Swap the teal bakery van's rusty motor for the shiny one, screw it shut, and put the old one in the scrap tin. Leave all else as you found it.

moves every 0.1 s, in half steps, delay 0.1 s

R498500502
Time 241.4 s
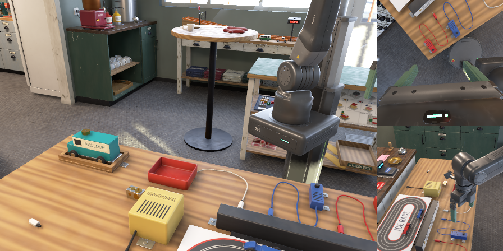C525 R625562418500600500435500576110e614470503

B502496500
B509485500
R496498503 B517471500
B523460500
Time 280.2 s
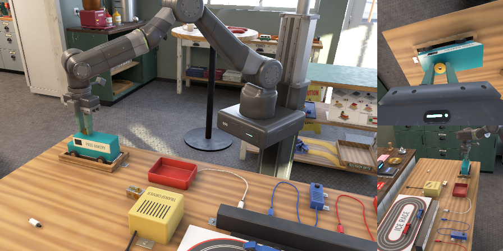C525 R417612471500600500591500459025e497513496

R502500500498390500500
R502500500498388500500
R502500502500388500500
R502500502500388500500
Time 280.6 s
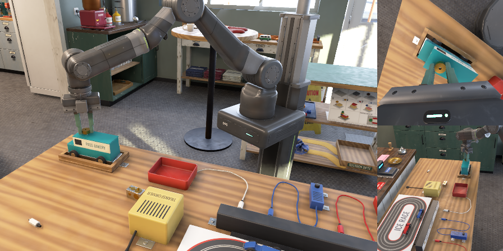C525 R417612471500600500592500539025e497513497

R502500500500388500500
R502500500500388500500
R502500500500388500500
R502500500500388500500
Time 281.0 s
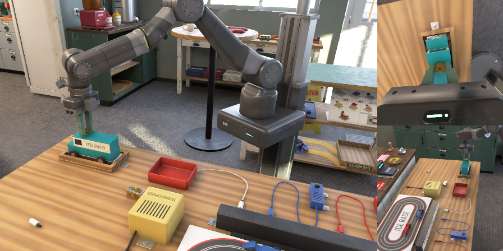C525 R417612471500600500530500595025e497513497

R502500500500388500500
R502500500500388500500
R502500500500388500500
R502500500500388500500
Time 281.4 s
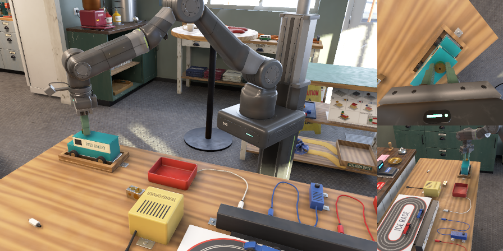C525 R417612471500600500448500585025e497513497

R502500500500388500500
R502500500500386500500
R502500500500386500500
R502500500500388500500
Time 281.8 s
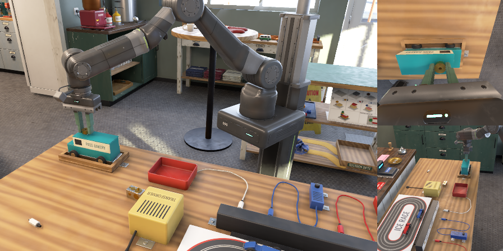C525 R417612471500600500401500516025e497513497

R504500500500388500500
R504498500500390500500
R502496500500394500500
R502490500500398500500
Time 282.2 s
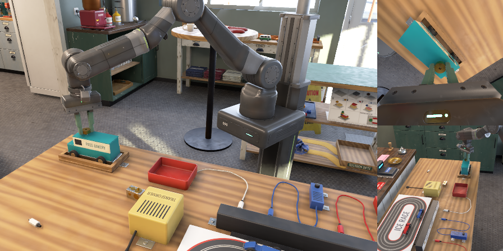C525 R417612472500600500423500437025e497513497

R502486500500404500500
R502482500500410502500
R502480500500424502500
R502476500500440500500
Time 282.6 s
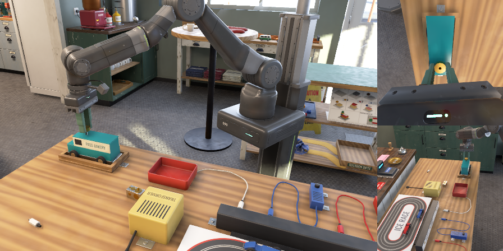C525 R417610471500600500483500402025e498512497

R502476500500458500500
R502478500500474500500
R502486500500486500500
R502494500
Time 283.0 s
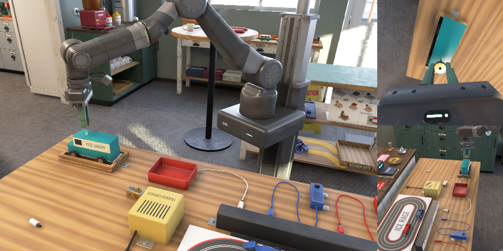C525 R417605471500600500511500401025e499510497

hold
hold
R510490485500510500500
R518484466500524500500
R530486435500542500500
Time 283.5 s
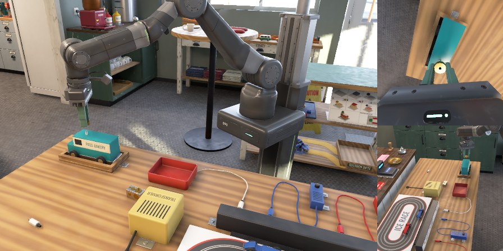C525 R418604470500600500509500400025e499509497

R541496412500558500500
R543504407500570500500
R541510412500578500500
R535522426498582500500
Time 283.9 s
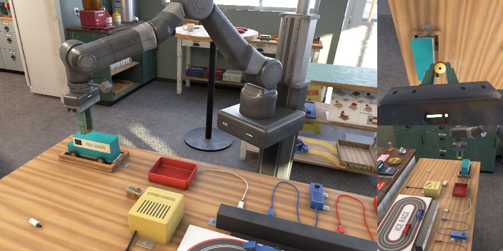C525 R425603453500600501468501405025e504510489

R530536437498584500500
R524550449500584500500
R519564458500582500500
R514580471500572502500
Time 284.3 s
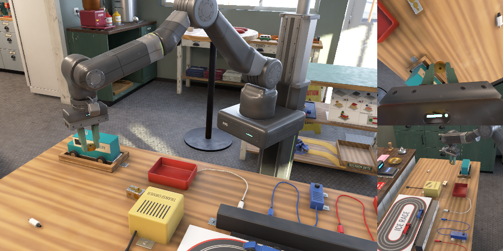C525 R432611438500600500418501443025e506516480

R510590485500558500500
R505580495498534500500
R502560498
R502536502
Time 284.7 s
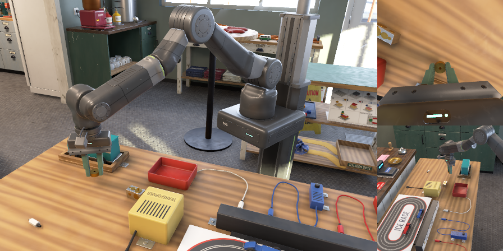C525 R434630434500600500402500482025e503525475

R502520502
R502508502
hold
hold
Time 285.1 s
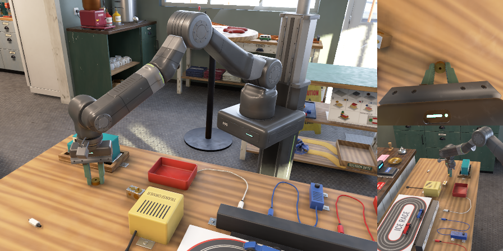C525 R434636434500600500402500482025e502528474

hold
hold
hold
R500498502
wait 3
R502498500500500500540
R502498500500500500540
R502498500500500500540
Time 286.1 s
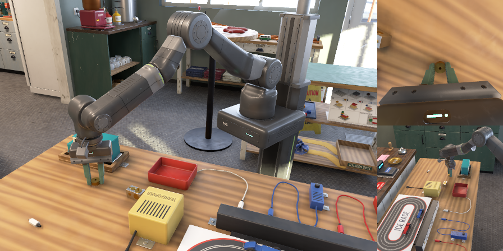C525 R434636434500600500402500482025e502528474

R502498500500500500540
R502498502500500500540
hold
hold
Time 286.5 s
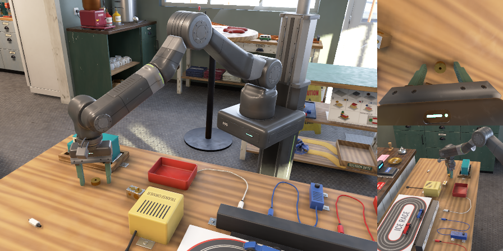C525 R434636434500600500402500482065e502528474

R500500500
R500488500
R502466500
R502440504502512504500
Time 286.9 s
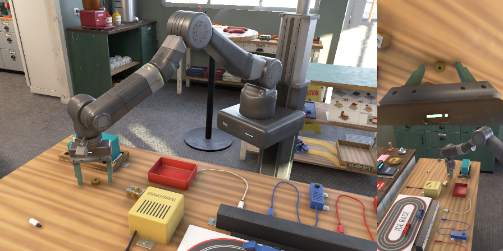C525 R433634434500600500402500482075e502528474

R499422508503534510500
R495418511502556516500
R492430519502570520500
R491446527499574522500
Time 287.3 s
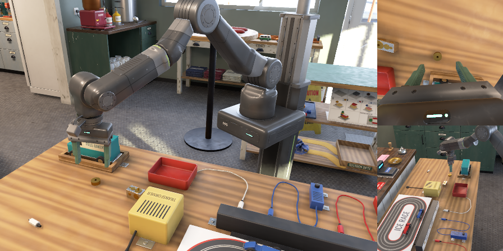C525 R432618436491600503401491514075e507518477

R490458531495576524500
R488464535493578525500
R487470539491576527500
R487476545486576529500
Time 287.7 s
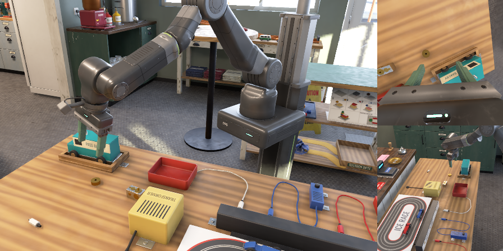C525 R430609443476597508428477566075e512509480

R486482551483574528500
R483486556480572530500
R482490562478572532500
R482494568476570531500
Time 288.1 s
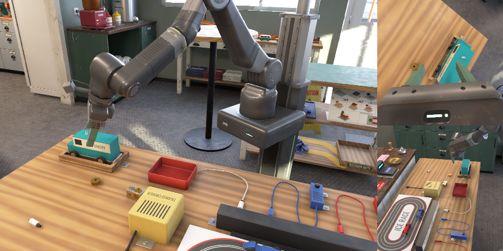C525 R426606454461591514481477595075e515503485

R479496574474564531500
R482502564477552525500
R491512543482538518500
R496512520488522513500
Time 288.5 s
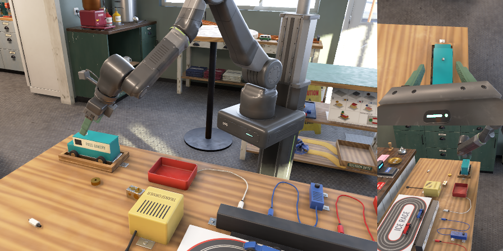C525 R422606468450585518527496596075e514499491

R499506508
hold
R502498500500502500500
R502498500
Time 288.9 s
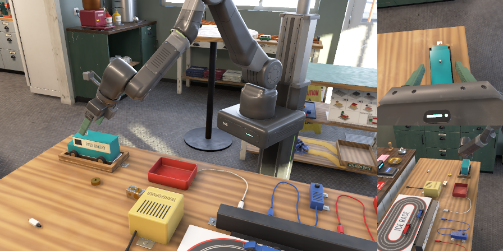C525 R421607470448583518533500594075e513499492

hold
R502510502
R502528502
R502542500
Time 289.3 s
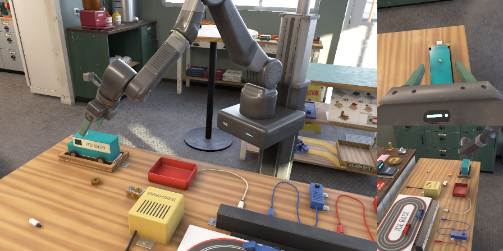C525 R421609470448583519534500594075e513500492

R502548500
R502542500
R502534500
R502522500
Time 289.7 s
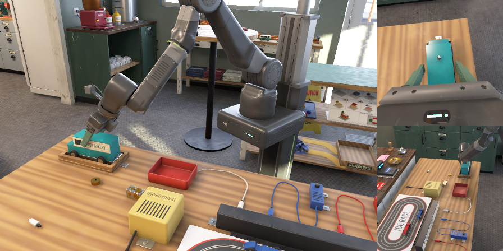C525 R421619470448583519534500594075e509505489

hold
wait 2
R502498500500500500478
hold
hold
